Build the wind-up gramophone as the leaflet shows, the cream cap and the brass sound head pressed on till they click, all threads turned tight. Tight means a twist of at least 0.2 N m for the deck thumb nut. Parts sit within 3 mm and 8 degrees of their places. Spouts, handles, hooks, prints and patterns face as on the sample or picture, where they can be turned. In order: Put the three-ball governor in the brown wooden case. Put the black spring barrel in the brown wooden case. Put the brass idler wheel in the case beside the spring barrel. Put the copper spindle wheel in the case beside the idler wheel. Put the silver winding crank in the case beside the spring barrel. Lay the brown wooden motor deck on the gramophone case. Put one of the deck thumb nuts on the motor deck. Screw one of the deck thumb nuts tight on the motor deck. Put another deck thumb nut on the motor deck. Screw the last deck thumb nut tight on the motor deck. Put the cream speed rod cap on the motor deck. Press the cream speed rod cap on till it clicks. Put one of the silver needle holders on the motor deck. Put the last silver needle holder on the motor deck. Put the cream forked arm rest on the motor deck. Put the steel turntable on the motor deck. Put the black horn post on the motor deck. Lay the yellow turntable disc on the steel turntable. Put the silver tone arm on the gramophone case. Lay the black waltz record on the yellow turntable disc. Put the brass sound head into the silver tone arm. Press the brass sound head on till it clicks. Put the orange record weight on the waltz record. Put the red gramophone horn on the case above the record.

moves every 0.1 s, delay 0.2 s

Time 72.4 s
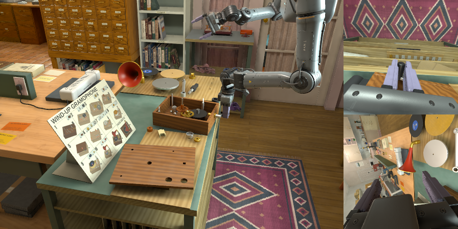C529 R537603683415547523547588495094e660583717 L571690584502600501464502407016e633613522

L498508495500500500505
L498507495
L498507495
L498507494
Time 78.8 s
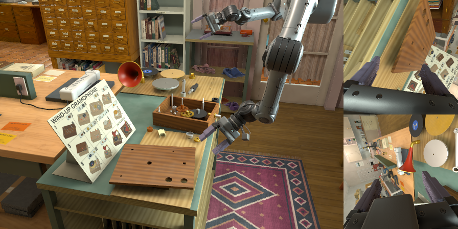C529 R537603683415547523547588495094e660583717 L536676498422560482441420487090e587571468

L482495460500516516500
L486496468500514513500
L491497479500510509500
L495498488500505505500
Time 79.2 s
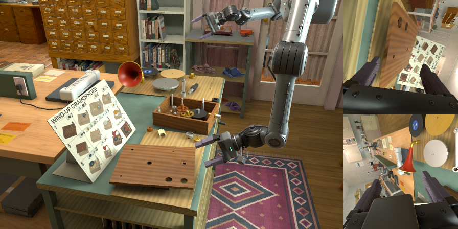C529 R537603683415547523547588495094e660583717 L528674479408539503461408501090e591574467

L498500495
hold
L500500500
hold
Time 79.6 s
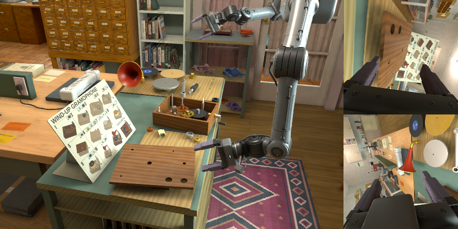C529 R537603683415547523547588495094e660583717 L526673475406533510467406504090e593578469

L498502500
L495505500
L491509502
L487513502
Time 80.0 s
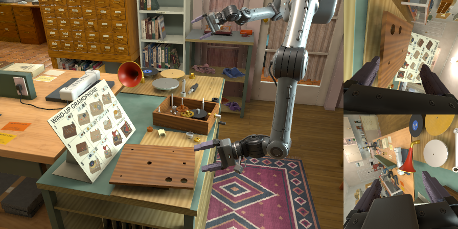C529 R537603683415547523547588495094e660583717 L526674475406533510467406504090e593578469

L485512502
L486510502
L486507501
L487505501
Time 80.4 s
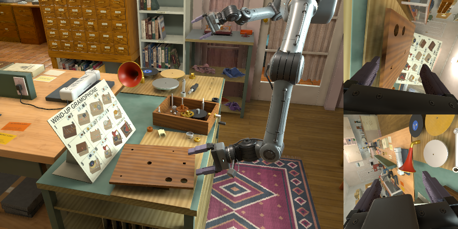C529 R537603683415547523547588495094e660583717 L520679476406533510467405504090e593583473

L489504501
L492503501
L496500501500500501500
L500498500501500503500
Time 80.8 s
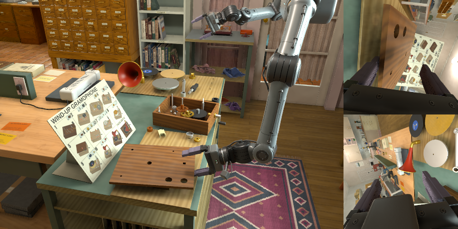C529 R537603683415547523547588495094e660583717 L515681476406533510467406504090e592586477

L502496500501500506500
L503493500501500508500
L503493500501500508500
L502494499500500506500
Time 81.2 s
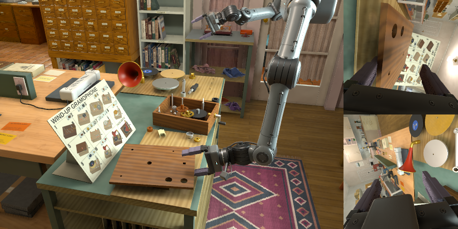C529 R537603683415547523547588495094e660583717 L515680476404527510473404503090e593589480

L501497500500499504500
hold
hold
L500499500500500500460
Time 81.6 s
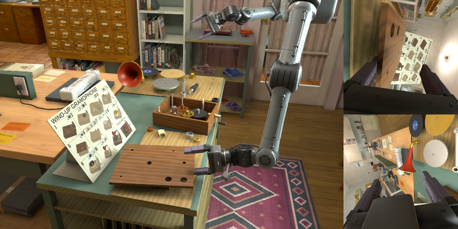C529 R537603683415547523547588495094e660583717 L515678476402519510481402502090e597595484

L500499499500500500460
L500500499500500500460
hold
L500500500500500500460
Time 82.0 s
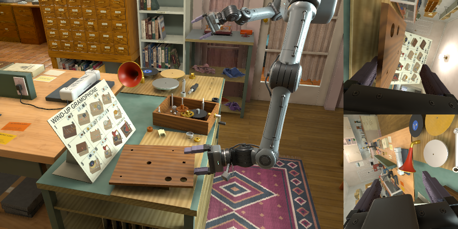C529 R537603683415547523547588495094e660583717 L515678476402519510481402502090e597595484

L500500500500500500460
L500500500500500500460
L500500501500500500460
L500500500500500500469
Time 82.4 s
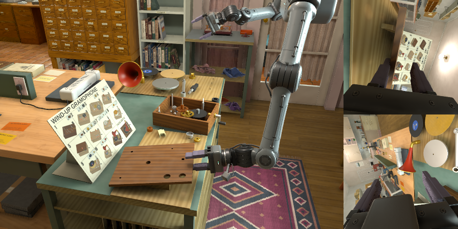C529 R537603683415547523547588495094e660583717 L515678476402519510481402502038e598595485

hold
hold
hold
hold
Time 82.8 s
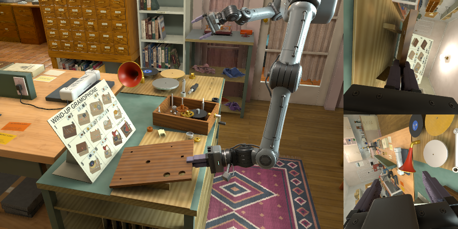C529 R537603683415547523548588495094e660583717 L516678476402520510480402502010e597595484

hold
hold
hold
L499496500
hold
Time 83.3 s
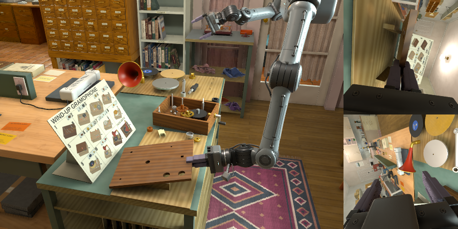C529 R537603683415547523547588495094e660583717 L515678476403520510480402502010e597594484

hold
hold
L500497501
L500494500
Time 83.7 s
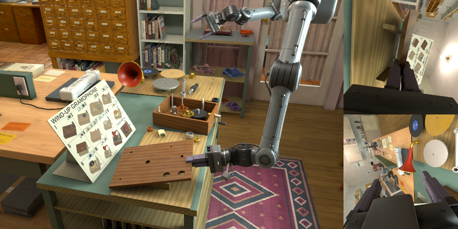C529 R537603683415547523547588495094e660583717 L515678476403521510479402502010e597594483

L500490500
L499483500501500504500
L498477500501500507500
L499473500502501510500
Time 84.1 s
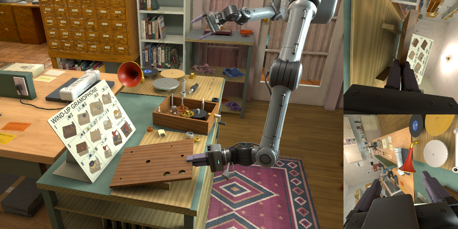C529 R537603683415547523548588495094e660583717 L516677476403521509479402503010e595591481

L499471501502501512500
L501474505502500512500e509508504
L504479512502500511500e516508503
L508487521501501507500e516506499
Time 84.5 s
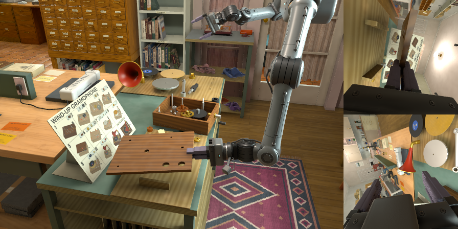C529 R537603683415547523548588495094e660583717 L515666476401511511489401501010e595588478

L510492528500502505500e513504498
L510494533501503504500e511505500
L511496535501503503500e510506502
L512497536501503503500e512507504
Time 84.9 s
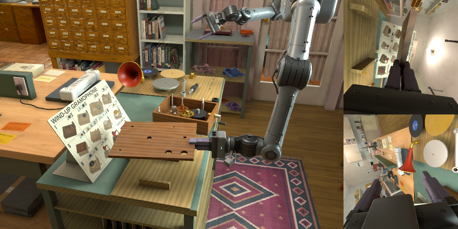C529 R537603683415547523548588495094e661583717 L518661485401503512497400501010e601589476

L512497535501503503500e514509505
L513497535501502503500e514510506
L512497535502502503500e515510507
L512497536502503503500e516511508
